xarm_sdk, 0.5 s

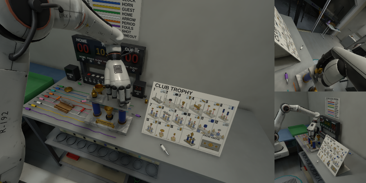R 538 -75 203, 0 0 -100, -85 -53 0, 18, tips 21 47 176, 34 87 178, 9 86 178, -14 61 80, -32 59 72. Base. Camera 92 -240 634, 77 16 -62, 26 -96 8
arm.set_servo_cartesian([538.4, -75.2, 202.9, 179.9, 0.2, -57.8])
arm.set_gripper_position(115)
arm.move_thumb(20.9, 46.9, 176.3)
arm.move_index(33.8, 87.3, 178.0)
arm.move_middle(8.8, 86.0, 177.8)
arm.move_ring(-14.3, 61.3, 79.6)
arm.move_little(-31.6, 59.3, 72.1)
base.move(0.0, 0.0, 0.0)

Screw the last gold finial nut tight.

arm.set_servo_cartesian([539.0, -77.1, 203.1, 179.9, 0.3, -41.9])
arm.set_gripper_position(161)
arm.move_thumb(20.9, 42.1, 176.6)
arm.move_index(33.9, 92.1, 178.1)
arm.move_middle(8.7, 91.0, 178.0)
arm.move_ring(-14.6, 60.9, 79.8)
arm.move_little(-30.5, 59.3, 72.7)
base.move(0.1, 0.0, 0.0)
